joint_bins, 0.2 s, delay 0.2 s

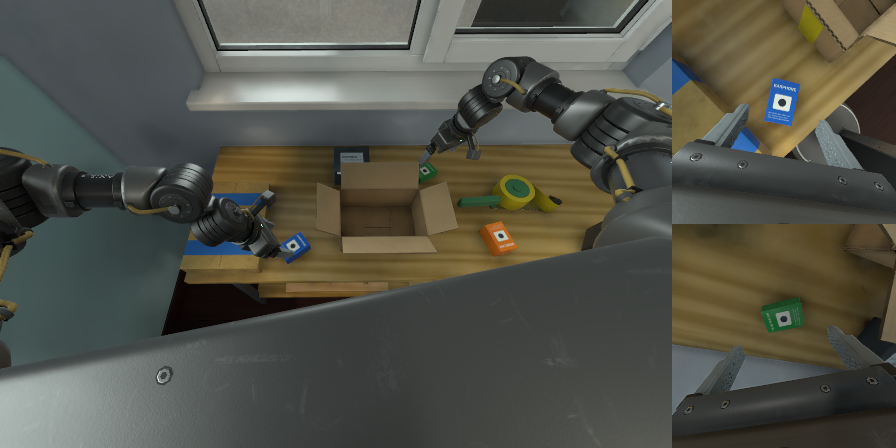R joints 65 48 -73 71 -70 -15 88, 600 -433 123, 20 6 -98, -30 95 0, 110. L joints 75 29 -107 121 -50 -33 -75, 407 82 122, 17 -36 -92, -90 -43 0, 89. Torso joints 836. Base. Camera 112 -12 732, 45 -9 -89, -19 -98 0

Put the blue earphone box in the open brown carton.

129 129 128 130 126 128 129 255 130 128 128 130 127 129 131 206 115 128 128 128
